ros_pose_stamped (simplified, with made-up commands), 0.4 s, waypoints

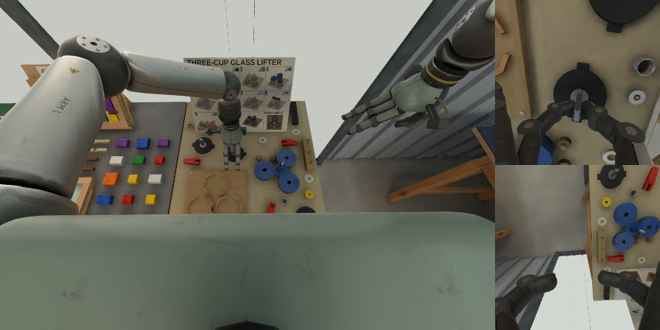R 411 -361 330, 0 0 -100, 0 100 0, 45, tips 0 -32 129, 23 101 131, 0 30 130, -23 101 131. L 511 52 44, -9 0 -100, 100 -4 -9, 3, tips 0 12 145, 23 -94 136, 0 -9 146, -23 -96 135. Base. Camera 117 -3 726, 42 0 -91, -1 -100 0
right_pose: {position: {x: 0.4106, y: -0.3610, z: 0.3300}, orientation: {x: 0.000, y: -1.000, z: -0.001, w: 0.001}}
right_gripper: {position: 0.0451}
right_thumb: {thumb_x: 0.0000, thumb_y: -0.0323, thumb_z: 0.1292}
right_index: {index_x: 0.0230, index_y: 0.1006, index_z: 0.1310}
right_middle: {middle_x: 0.0000, middle_y: 0.0305, middle_z: 0.1305}
right_ring: {ring_x: -0.0230, ring_y: 0.1006, ring_z: 0.1310}
left_pose: {position: {x: 0.5108, y: 0.0520, z: 0.0439}, orientation: {x: -0.720, y: -0.693, z: 0.030, w: 0.030}}
left_gripper: {position: 0.0027}
left_thumb: {thumb_x: 0.0000, thumb_y: 0.0116, thumb_z: 0.1446}
left_index: {index_x: 0.0230, index_y: -0.0942, index_z: 0.1363}
left_middle: {middle_x: 0.0000, middle_y: -0.0088, middle_z: 0.1462}
left_ring: {ring_x: -0.0230, ring_y: -0.0963, ring_z: 0.1346}
base: {forward: 0.0000, left: 0.0000, turn_left: 0.000}

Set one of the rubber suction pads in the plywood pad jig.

right_pose: {position: {x: 0.4106, y: -0.3610, z: 0.3301}, orientation: {x: 0.000, y: -1.000, z: 0.000, w: 0.000}}
right_gripper: {position: 0.0450}
right_thumb: {thumb_x: 0.0000, thumb_y: -0.0319, thumb_z: 0.1290}
right_index: {index_x: 0.0230, index_y: 0.1036, index_z: 0.1281}
right_middle: {middle_x: 0.0000, middle_y: 0.0308, middle_z: 0.1306}
right_ring: {ring_x: -0.0230, ring_y: 0.1036, ring_z: 0.1281}
left_pose: {position: {x: 0.5049, y: 0.0671, z: 0.0698}, orientation: {x: -0.746, y: -0.665, z: 0.029, w: 0.032}}
left_gripper: {position: 0.0000}
left_thumb: {thumb_x: 0.0000, thumb_y: 0.0019, thumb_z: 0.1403}
left_index: {index_x: 0.0230, index_y: -0.0871, index_z: 0.1410}
left_middle: {middle_x: 0.0000, middle_y: 0.0044, middle_z: 0.1398}
left_ring: {ring_x: -0.0230, ring_y: -0.0854, ring_z: 0.1417}
